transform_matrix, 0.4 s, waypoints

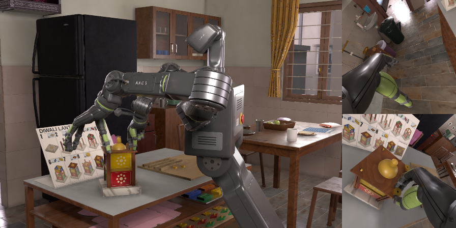R 418 -159 208, 1 1 -100, 60 -80 0, 17, tips 15 32 124, 23 64 125, 6 63 124, -10 40 64, -21 39 57. L 313 400 325, 1 0 -100, -100 0 -1, 96, tips 15 12 123, 21 -106 124, 4 -106 125, -13 -107 122, -28 -104 102. Base. Camera -273 1419 574, 31 -94 -12, -95 -31 1
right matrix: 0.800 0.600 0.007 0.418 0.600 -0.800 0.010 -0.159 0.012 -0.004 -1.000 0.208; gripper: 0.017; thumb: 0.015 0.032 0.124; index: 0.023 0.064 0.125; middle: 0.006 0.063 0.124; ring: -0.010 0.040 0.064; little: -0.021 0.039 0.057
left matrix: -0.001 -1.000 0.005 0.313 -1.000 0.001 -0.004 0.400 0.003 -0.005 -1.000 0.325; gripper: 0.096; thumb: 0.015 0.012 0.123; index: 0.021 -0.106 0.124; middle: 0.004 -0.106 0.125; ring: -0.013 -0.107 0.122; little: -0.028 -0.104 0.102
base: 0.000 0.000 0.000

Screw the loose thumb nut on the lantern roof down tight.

right matrix: 0.918 0.395 0.011 0.420 0.395 -0.918 0.004 -0.160 0.012 0.001 -1.000 0.209; gripper: 0.002; thumb: 0.018 0.049 0.118; index: 0.022 0.054 0.122; middle: 0.006 0.055 0.121; ring: -0.010 0.040 0.060; little: -0.020 0.040 0.055
left matrix: 0.000 -1.000 -0.002 0.314 -1.000 0.000 0.000 0.400 0.000 0.002 -1.000 0.325
